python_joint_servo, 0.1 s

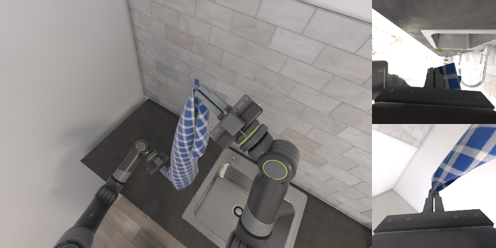R joints 111 12 47 89 -63 -70, 586 96 959, 15 97 17, -64 23 -73, 3. L joints 37 27 78 104 -101 -69, 557 170 335, -15 -95 -28, 99 -16 2, 2. Torso joints 760. Camera 313 -25 1267, 49 28 -83, 56 -83 6
right.servo_j([1.930, 0.211, 0.821, 1.557, -1.095, -1.229])
right.gripper.move(0.003)
left.servo_j([0.643, 0.478, 1.362, 1.819, -1.767, -1.199])
left.gripper.move(0.002)
torso.move(0.760)

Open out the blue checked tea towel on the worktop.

right.servo_j([1.906, 0.226, 0.870, 1.521, -1.114, -1.195])
right.gripper.move(0.006)
left.servo_j([0.651, 0.564, 1.373, 1.815, -1.729, -1.222])
left.gripper.move(0.000)
